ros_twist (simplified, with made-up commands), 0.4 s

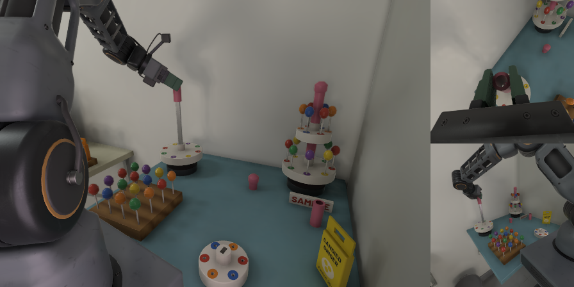R 567 248 309, 64 -53 -56, -64 -77 0, 24. Base. Camera 20 -264 385, 78 52 -36, 55 -84 -1

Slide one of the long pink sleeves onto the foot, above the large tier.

twist: {linear: {x: 0.000, y: -0.001, z: -0.177}, angular: {x: 0.00, y: 0.00, z: 0.00}}
gripper: {position: 0.018}
cmd_vel: {linear: {x: 0.000, y: 0.000}, angular: {z: 0.000}}
